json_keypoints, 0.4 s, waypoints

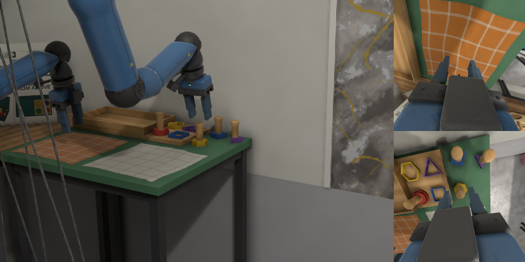R 588 -189 896, 26 0 -97, 1 -100 0, 44. L 371 127 873, 17 0 -98, -98 -1 -17, 47. Base. Camera -964 -1186 1360, 81 53 -27, 54 -84 -2
{"right": {"points": [557.4, -188.2, 1012.0, 588.3, -156.4, 895.9, 588.7, -220.7, 896.2]}, "left": {"points": [350.1, 126.8, 991.1, 338.1, 126.9, 867.1, 403.9, 127.2, 878.7]}, "base": [0.0, 0.0, 0.000]}

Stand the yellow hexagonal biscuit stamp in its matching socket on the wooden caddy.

{"right": {"points": [558.5, -188.3, 960.3, 589.5, -155.6, 844.5, 589.9, -219.9, 844.3]}, "left": {"points": [350.1, 126.6, 991.1, 338.1, 126.7, 867.1, 404.0, 127.1, 878.7]}, "base": [-0.2, -0.1, 0.000]}
